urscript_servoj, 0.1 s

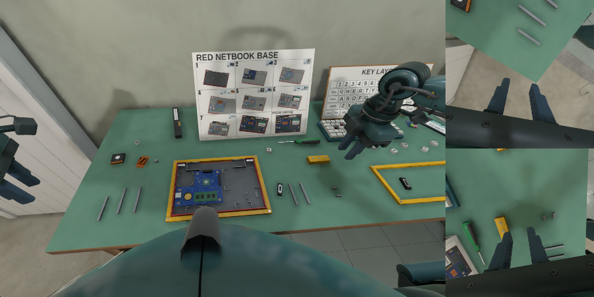R joints 89 77 -92 108 -91 87 -58, 406 -387 927, 0 1 -100, -100 1 0, 25. L joints 99 90 -93 125 -87 95 -37, 324 385 972, 0 1 -100, -95 -32 0, 34. Torso joints 376. Base. Head -5 48. Camera 108 -7 1302, 67 -6 -74, -9 -100 0
servoj([1.5514, 1.3442, -1.6007, 1.8872, -1.5815, 1.5232, -1.0143]) # right
rq_move(196) # right
servoj([1.7284, 1.5747, -1.6242, 2.1831, -1.5144, 1.6617, -0.6380]) # left
rq_move(177) # left
set_torso([0.376])
set_base([0.000, 0.000, 0.0000])
set_head([-0.0852, 0.8369])

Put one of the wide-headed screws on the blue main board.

servoj([1.4973, 1.2410, -1.6166, 1.7570, -1.6116, 1.4542, -1.0384]) # right
